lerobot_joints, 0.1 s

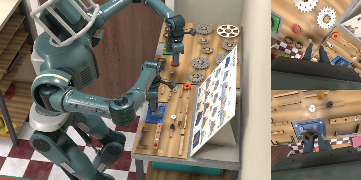R joints 99 22 -99 106 -83 82 -102, 401 -34 79, 0 0 -100, 8 -100 0, 15. L joints 109 50 -107 101 -78 85 68, 466 242 112, -1 -1 -100, 33 -94 0, 24. Torso joints 363. Base. Camera 630 -1411 1428, -16 73 -67, 98 17 -5
{"right_j1.pos": 99.4, "right_j2.pos": 22.0, "right_j3.pos": -98.8, "right_j4.pos": 105.5, "right_j5.pos": -82.9, "right_j6.pos": 82.5, "right_j7.pos": -102.2, "right_grip.pos": 13, "left_j1.pos": 108.6, "left_j2.pos": 49.9, "left_j3.pos": -107.0, "left_j4.pos": 100.6, "left_j5.pos": -78.2, "left_j6.pos": 85.4, "left_j7.pos": 67.6, "left_grip.pos": 22, "t1.pos": 362.6, "forward.pos": 0.0, "left.pos": 0.0, "turn_left.pos": 0.0}

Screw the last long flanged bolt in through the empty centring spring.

{"right_j1.pos": 99.4, "right_j2.pos": 22.0, "right_j3.pos": -98.8, "right_j4.pos": 105.5, "right_j5.pos": -82.9, "right_j6.pos": 82.5, "right_j7.pos": -102.2, "right_grip.pos": 0, "left_j1.pos": 108.6, "left_j2.pos": 49.9, "left_j3.pos": -107.0, "left_j4.pos": 100.6, "left_j5.pos": -78.2, "left_j6.pos": 85.4, "left_j7.pos": 67.6, "left_grip.pos": 22, "t1.pos": 362.6, "forward.pos": 0.0, "left.pos": 0.0, "turn_left.pos": 0.0}
